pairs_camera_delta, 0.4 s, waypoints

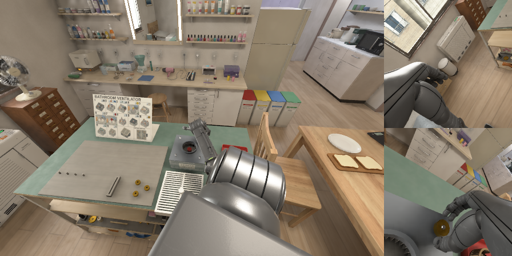R 60 63 896, 0 74 67, 46 -60 66, 37, tips 12 14 105, 20 64 106, 6 64 105, -8 34 55, -19 34 49. L -487 449 4, 0 74 67, 89 31 -35, 81, tips 13 10 103, 18 -89 104, 3 -90 105, -11 -90 102, -24 -88 86. Base. Head -62 42. Camera 757, 0 -74 -67

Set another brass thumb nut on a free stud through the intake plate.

R: position x=-35 y=-8 z=-40 rotation rx=+0.0 ry=-6.6 rz=-6.1 grip=+1 thumb thumb_x=+0 thumb_y=-1 thumb_z=+0 index index_x=+0 index_y=+0 index_z=+0 middle middle_x=+0 middle_y=+0 middle_z=+0 ring ring_x=+0 ring_y=+0 ring_z=-1 little little_x=+0 little_y=+0 little_z=-1 | L: position x=+0 y=+0 z=+0 rotation rx=+0.1 ry=+0.0 rz=+0.0 | base forward=+0 left=+0 turn_left=+0.0 | head pan=+0.1 tilt=+0.0
